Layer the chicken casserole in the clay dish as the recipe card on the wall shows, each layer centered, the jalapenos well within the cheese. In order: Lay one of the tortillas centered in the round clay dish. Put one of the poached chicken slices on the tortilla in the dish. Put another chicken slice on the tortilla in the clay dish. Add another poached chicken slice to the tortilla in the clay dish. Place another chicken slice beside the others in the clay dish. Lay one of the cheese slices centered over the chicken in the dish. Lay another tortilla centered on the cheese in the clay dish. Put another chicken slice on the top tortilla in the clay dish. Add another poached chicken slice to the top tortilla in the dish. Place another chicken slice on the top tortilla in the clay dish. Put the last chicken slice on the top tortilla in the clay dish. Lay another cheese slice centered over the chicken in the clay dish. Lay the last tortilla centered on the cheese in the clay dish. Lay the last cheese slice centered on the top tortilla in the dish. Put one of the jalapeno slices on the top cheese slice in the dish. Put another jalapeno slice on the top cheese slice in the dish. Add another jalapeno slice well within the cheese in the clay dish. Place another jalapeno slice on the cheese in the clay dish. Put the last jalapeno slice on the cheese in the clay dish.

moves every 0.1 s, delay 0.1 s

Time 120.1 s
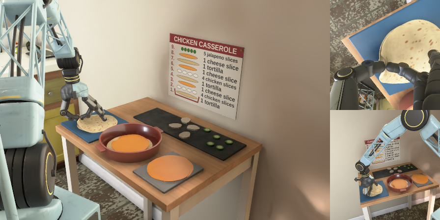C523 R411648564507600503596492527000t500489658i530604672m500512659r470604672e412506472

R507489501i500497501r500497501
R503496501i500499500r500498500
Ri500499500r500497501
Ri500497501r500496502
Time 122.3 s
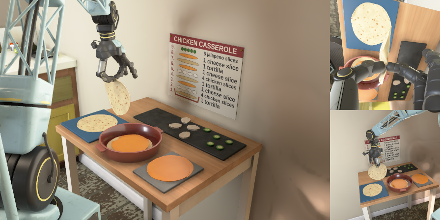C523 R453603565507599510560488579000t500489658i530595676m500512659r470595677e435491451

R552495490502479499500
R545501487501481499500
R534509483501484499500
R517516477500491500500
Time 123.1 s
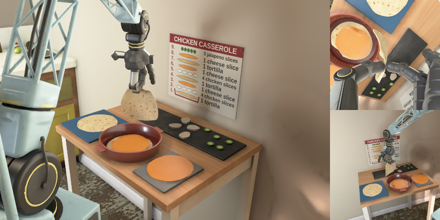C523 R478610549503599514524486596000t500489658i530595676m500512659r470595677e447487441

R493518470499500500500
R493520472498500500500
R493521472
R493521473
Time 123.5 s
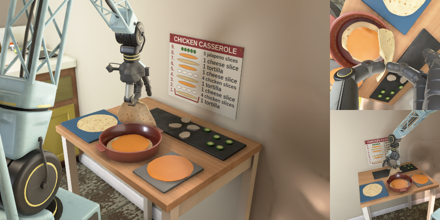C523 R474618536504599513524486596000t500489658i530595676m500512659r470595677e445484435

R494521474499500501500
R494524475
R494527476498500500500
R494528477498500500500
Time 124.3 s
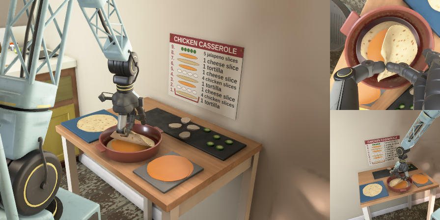C523 R469640515502600508524492597000t500489658i530595676m500512659r470595677e445484435

R499514494494500502500
R500508496
hold
hold
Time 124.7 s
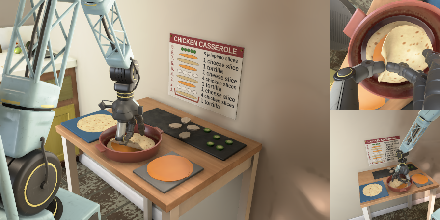C523 R468647512500600500524500597000t500489658i530595676m500512659r470595677e448487441

hold
R497500495
R495500491
R494499489
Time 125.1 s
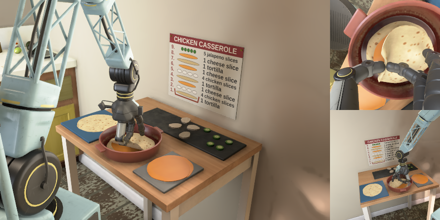C523 R468647511500600500524500597000t500489658i530595676m500512659r470595677e447487441

R495500491
R496501494t500500499i500508496m500498499r500508496
R499500498499500500500t500495500i500520489m500503500r500517491
Rt500491500i500522487m500506500r500528482
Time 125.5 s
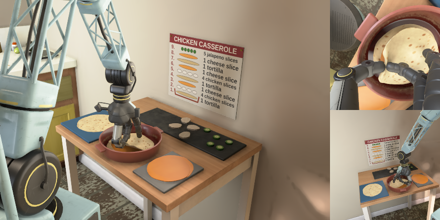C523 R466647507500600501524499597001t500488658i530596675m500512659r470596676e446486438

Rt500491500i500519487m500506500
R500500500t500494500i500513490r500512491
Ri500508493r500505495
hold
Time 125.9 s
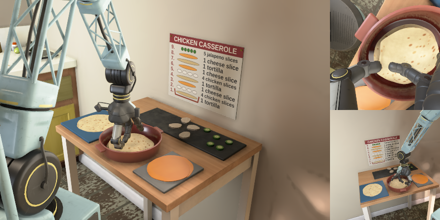C523 R466647507500600500524500597015t500480658i530621660m500518659r470623659e446486439

Rr500503497
Ri500504496m500500501
Ri500505496
hold
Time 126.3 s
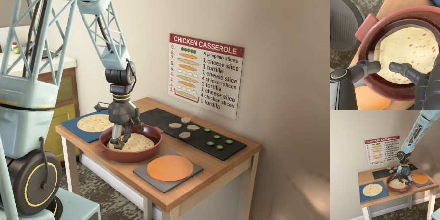C523 R466647507500600500524500597016t500479657i530621661m500519660r470621660e446486439

Rr500505496
R500499501t500499501i500501499m500502500
R503492503t500495501m500505500r500503497
R507485508500499500500t500492500m500508499
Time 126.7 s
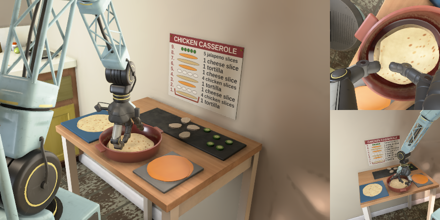C523 R466647507500600500524500597017t500479658i530625657m500519660r470624657e446486439

R519485521500498500500t500489501m500510500
R531490535500497500500t500488500m500511500
R538497542500496500500
R539500543500496500500m500505500
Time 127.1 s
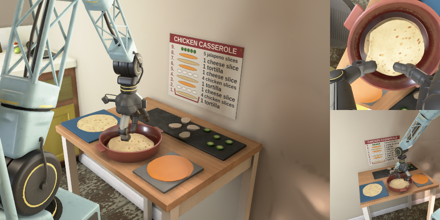C523 R474641516500600500522500598037t500469658i530625657m500529660r470625656e449487441

R539501544500496500500r500499501
R539502545500496500500
R539502544500496500500
R539502544501496499500
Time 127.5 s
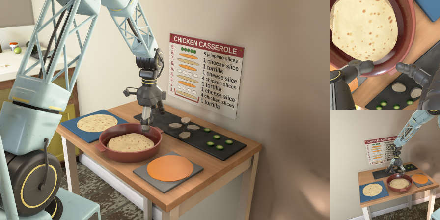C523 R491641536499600499515502599047t500463658i530625657m500534660r470625657e459497454

R539503544501497499500
R537505543501497500500
R533512538501496500500
R527518530501497499500
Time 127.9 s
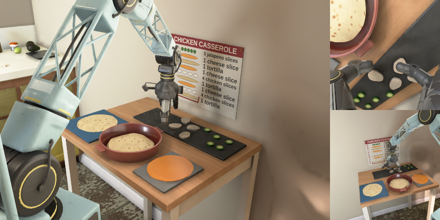C523 R508643555499600498510502599048t500463658i530625657m500534660r470624657e470511466

R516520519
R507518509
R502510502
R500503500
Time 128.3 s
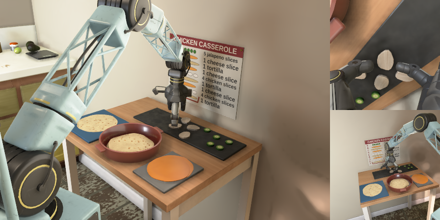C523 R516651564499600498508502600048t500463658i530625657m500534660r470624657e475522474

hold
hold
R500500500500499500500
R500502500500496500500
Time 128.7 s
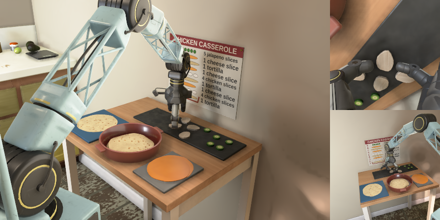C523 R516652564500600499508501600048t500463658i530625657m500534660r470624657e475522474

R499505500500492500500
R499506501500491500500
R500505500500492500500
R501505500500495500500
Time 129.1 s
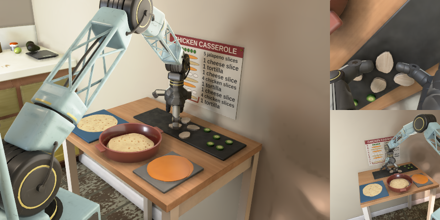C523 R516653564500600499498501600048t500463658i530625657m500534660r470624657e477523474

R500506499
R500505500
R500503500
hold
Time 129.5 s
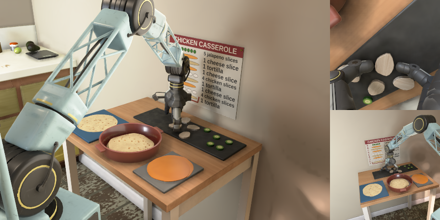C523 R516656564500600499493501600048t500463658i530625657m500534660r470624657e478524475

R500502500
R500503500
R500500500
Rm500501501
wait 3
Rm500501501
hold
hold
R500499500m500500501
Rt500504500m500496501
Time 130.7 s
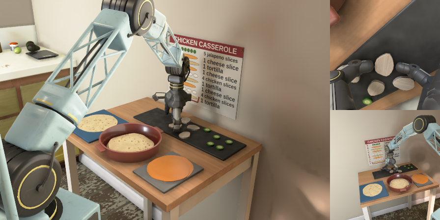C523 R516656564500600499493501600047t500463658i530625657m500534660r470624657e478524475

Rt500505500m500495500
Rt500504500
Rt500503500m500494500
Rt500506500m500495500
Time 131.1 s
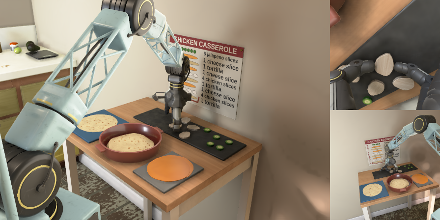C523 R516656564500600499493501600040t500467658i530625657m500530660r470624657e477524475

Rm500494500
Rm500494499
Rt500499499m500497499
Rt500501499i500498502m500496498r500498501
Rt500502498i500494505m500495497r500493505
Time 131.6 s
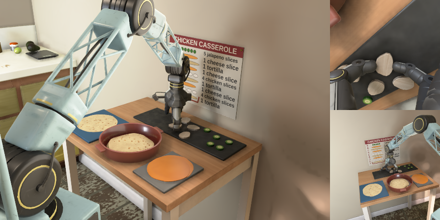C523 R516655564500600499493501600034t500470659i530625657m500526661r470624657e477524475

Ri500493506m500495498r500493506
Rt500503499i500493506r500494505
Ri500493506r500494505
Ri500494504r500492506
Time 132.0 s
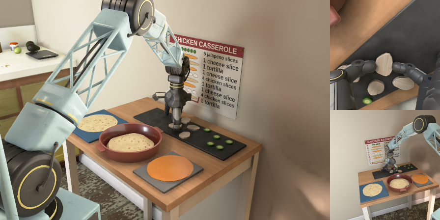C523 R516656564500600499493501600033t500469658i530620662m500525660r470618663e477524475

Ri500496503r500492505
hold
Ri500494504r500494504
Ri500496503
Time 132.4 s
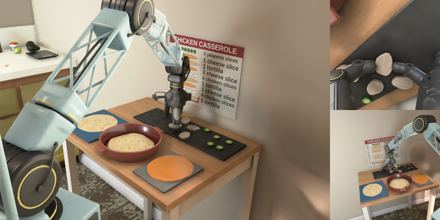C523 R516655564500600499493501600032t500469658i530616664m500525660r470613666e478524475

R500500499i500496503
Ri500495503
Ri500497502
Ri500497502r500497502
R501500499i500495503
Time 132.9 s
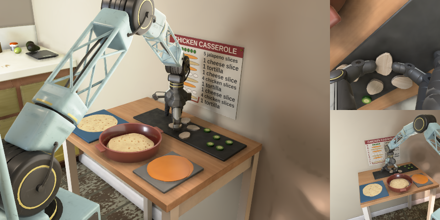C523 R516655564500600500493500600032t500469658i530614666m500525660r470612667e478523474

R501499499i500496503
R500499499t500503499i500496503
R500497499
R500495500i500497502
